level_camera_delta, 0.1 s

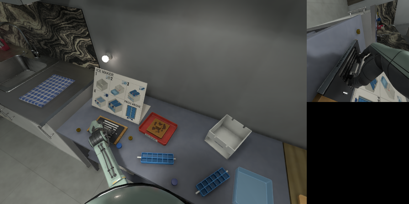R -320 840 539, 29 74 61, -90 0 44, 60, tips 19 3 149, 19 111 151, 8 54 76, -14 52 67. Base. Head -18 47. Camera 881, 0 73 68, 100 0 0

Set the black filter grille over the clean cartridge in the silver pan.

R500500500500500500502t500499500i500500500m500500500r500500500 B500500500 E501500
